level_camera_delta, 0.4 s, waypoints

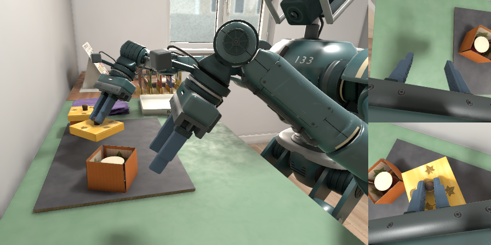R -227 235 673, -41 77 -49, -77 -1 64, 17. L -37 197 391, -54 84 -5, -11 -1 99, 60. Base. Camera 1160, 1 34 94, 100 -3 0

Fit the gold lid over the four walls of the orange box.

R526492481499558499498 L500500500 B500500500
